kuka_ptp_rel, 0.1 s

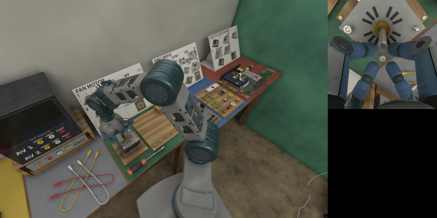R joints 32 -81 26 101 0 53 -58, 460 215 918, 0 0 -100, -31 95 0, 27, tips 0 -25 157, 25 0 157, 0 22 157, -21 0 158. Torso joints 592. Base. Camera 13 134 1562, 62 -24 -75, -37 -93 0

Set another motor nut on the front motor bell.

GRIP(18.5)
SET_thumb({thumb_x 0.0, thumb_y 3.5, thumb_z -0.3})
SET_index({index_x -4.7, index_y 0.0, index_z -2.3})
SET_middle({middle_x 0.0, middle_y -4.0, middle_z -2.0})
SET_ring({ring_x 4.0, ring_y 0.0, ring_z -1.9})
